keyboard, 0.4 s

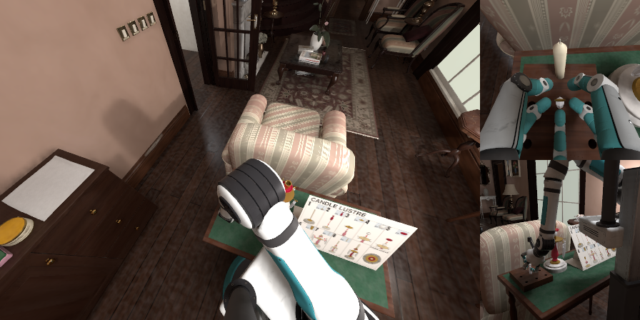R 25 848 357, 28 69 66, 32 58 -75, 40, tips 0 -31 147, 30 -9 147, 14 18 146, -18 25 147, -21 -7 146. Base. Camera 1705, 0 83 56, 100 0 0

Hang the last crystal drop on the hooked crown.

> f22 x1
